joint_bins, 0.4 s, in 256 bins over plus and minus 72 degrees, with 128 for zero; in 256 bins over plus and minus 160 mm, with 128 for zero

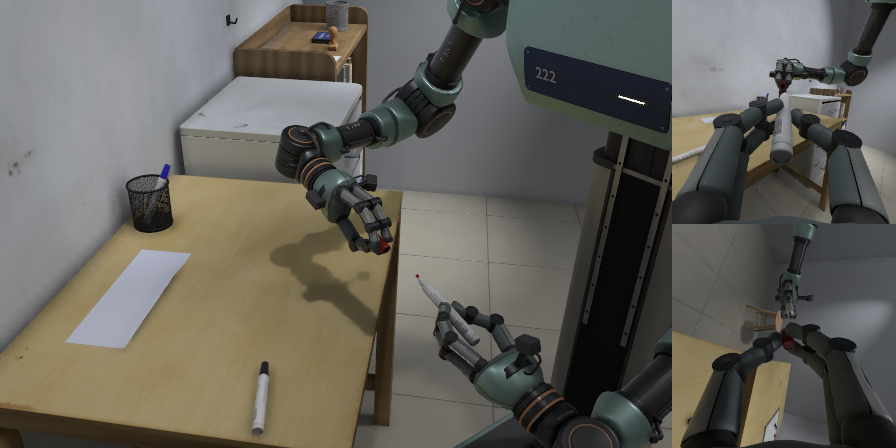R joints -12 33 108 -75 81 94, 361 -152 189, 1 96 -28, -2 28 96, 2, tips 0 -9 145, 12 10 146, -12 10 147. L joints -6 0 80 104 -94 -16, 360 11 152, 0 -97 25, -100 0 0, 4, tips 0 14 145, 12 -9 147, -12 -5 146. Torso joints 703. Camera 894 516 690, -50 -72 -48, -82 57 0

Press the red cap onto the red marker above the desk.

128 116 129 118 131 131 0 128 128 128 128 128 128 128 128 128 128 128 128 128 128 128 0 128 128 128 128 128 128 128 128 128 128
